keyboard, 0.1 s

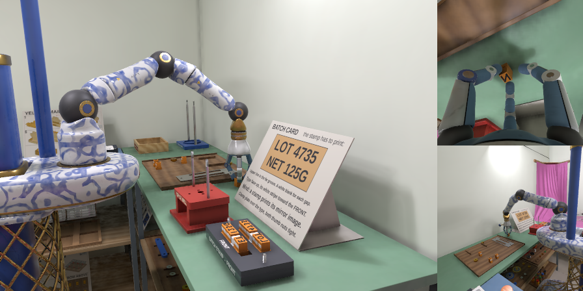R 68 386 1383, 0 100 0, 84 0 -54, 35, tips 0 -25 147, 22 12 147, -22 12 147. Base. Camera 422, -1 18 98, 100 3 0

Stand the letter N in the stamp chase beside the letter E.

> f1 x1
